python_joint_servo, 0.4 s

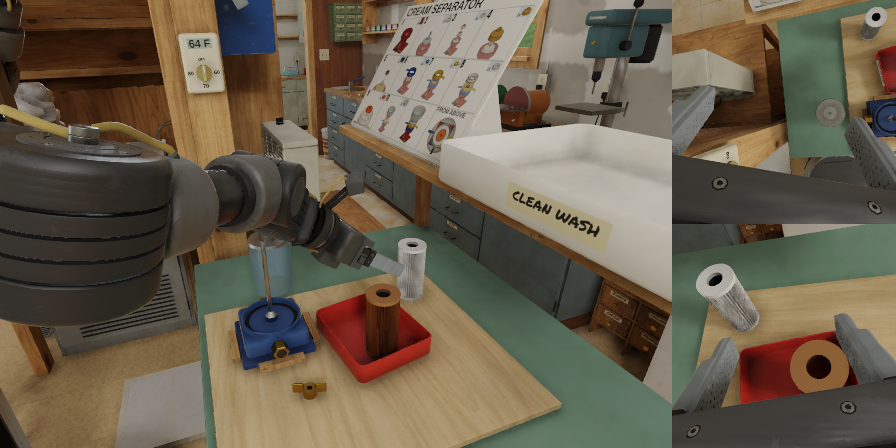R joints 79 49 -97 104 -28 -45 -66, 675 -285 193, 80 8 -59, 10 -99 0, 82. L joints 153 -11 -125 72 -70 43 140, 562 24 605, 49 15 -86, -33 -88 -34, 110. Torso joints 867. Base. Camera 397 -792 521, 34 84 -42, 92 -38 -3
right.servo_j([1.371, 0.857, -1.690, 1.818, -0.487, -0.781, -1.160])
right.gripper.move(0.082)
left.servo_j([2.676, -0.192, -2.188, 1.258, -1.226, 0.744, 2.440])
left.gripper.move(0.110)
torso.move(0.867)
base.move(0.000, 0.000, 0.000)

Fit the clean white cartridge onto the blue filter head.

right.servo_j([1.366, 0.621, -1.663, 1.592, -0.517, -0.779, -1.144])
left.servo_j([2.678, -0.193, -2.188, 1.258, -1.226, 0.745, 2.440])
